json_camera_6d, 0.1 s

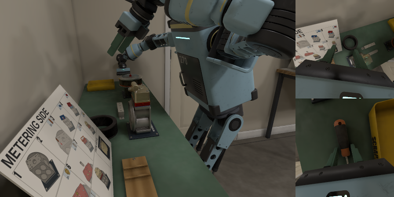R -193 -129 1565, 13 99 -7, -97 11 -22, 37. L -97 -154 597, -58 65 48, 35 -33 87, 55. Base. Camera 1276, -3 -94 -35
{"right": {"position": [-0.193, -0.129, 1.565], "rotation": [0.215, -0.093, -0.972, -0.969, 0.108, -0.224], "gripper": 0.037}, "left": {"position": [-0.097, -0.154, 0.597], "rotation": [-0.730, -0.682, 0.036, 0.354, -0.333, 0.874], "gripper": 0.055}, "base": [0.000, 0.000, 0.000]}

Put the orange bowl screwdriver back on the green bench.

{"right": {"position": [-0.194, -0.145, 1.559], "rotation": [0.215, -0.092, -0.972, -0.969, 0.107, -0.224], "gripper": 0.037}, "left": {"position": [-0.097, -0.154, 0.597], "rotation": [-0.730, -0.682, 0.036, 0.354, -0.333, 0.874], "gripper": 0.055}, "base": [0.000, 0.000, 0.000]}
